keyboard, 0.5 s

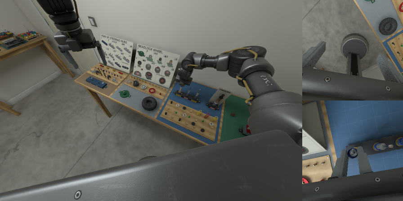R 257 597 588, 20 90 38, 88 0 -47, 21. L -264 263 384, 0 100 0, 98 0 20, 110. Base. Camera 723, 0 82 58, 100 0 0

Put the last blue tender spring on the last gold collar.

R> f53 x10
